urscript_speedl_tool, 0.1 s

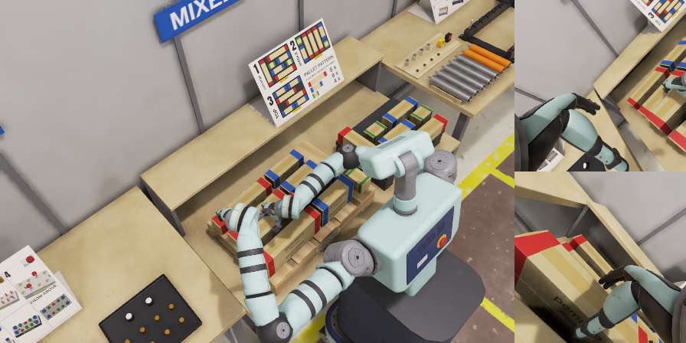R -79 1448 868, 0 100 0, -69 0 72, 73, tips 13 -4 105, 17 82 106, 3 82 105. L -182 1179 685, 0 100 0, 67 0 -74, 81, tips 13 10 103, 18 -89 104, 3 -90 105. Base. Camera 1674, -7 80 60, 100 9 0

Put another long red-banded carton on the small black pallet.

speedl(in_tool([0.002, 0.000, 0.032, 0.00, 0.00, 0.00]), a=5) # right
rq_move(21) # right
set_thumb([0.000, 0.000, 0.000]) # right
set_index([0.000, 0.000, 0.000]) # right
set_middle([0.000, 0.000, 0.000]) # right
speedl(in_tool([0.000, 0.000, 0.000, 0.00, 0.00, 0.00]), a=5) # left
rq_move(0) # left
set_thumb([0.000, 0.000, 0.000]) # left
set_index([0.000, 0.000, 0.000]) # left
set_middle([0.000, 0.000, 0.000]) # left
set_base([0.000, 0.000, 0.00])
